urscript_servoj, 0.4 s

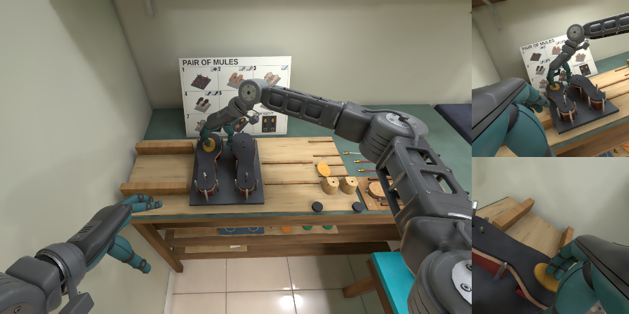R joints 69 65 -71 79 106 -55 -40, 616 -391 979, 3 4 -100, 71 70 5, 55, tips 15 12 125, 23 82 126, 6 81 125, -10 40 66. L joints 36 7 -28 120 50 -93 19, 438 -52 1107, -14 -39 -91, -70 69 -19, 96, tips 15 12 123, 21 -106 124, 4 -106 125, -13 -107 122. Torso joints 362. Head -46 50. Camera 213 -56 1522, 44 -46 -77, -72 -69 0
servoj([1.2029, 1.1312, -1.2429, 1.3767, 1.8540, -0.9678, -0.7000]) # right
rq_move(110) # right
set_thumb([0.015, 0.012, 0.125]) # right
set_index([0.023, 0.082, 0.126]) # right
set_middle([0.006, 0.081, 0.125]) # right
set_ring([-0.010, 0.040, 0.066]) # right
servoj([0.6256, 0.1235, -0.4921, 2.0979, 0.8699, -1.6236, 0.3394]) # left
rq_move(0) # left
set_thumb([0.015, 0.012, 0.123]) # left
set_index([0.021, -0.106, 0.124]) # left
set_middle([0.004, -0.106, 0.125]) # left
set_ring([-0.013, -0.107, 0.122]) # left
set_torso([0.362])
set_head([-0.8100, 0.8770])

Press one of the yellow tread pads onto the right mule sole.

servoj([1.1931, 1.2648, -1.2331, 1.4905, 1.8938, -0.9844, -0.7097]) # right
rq_move(102) # right
set_index([0.023, 0.083, 0.126]) # right
set_middle([0.006, 0.083, 0.126]) # right
servoj([0.6263, 0.1233, -0.4916, 2.0993, 0.8706, -1.6256, 0.3410]) # left
set_head([-0.8081, 0.8777])
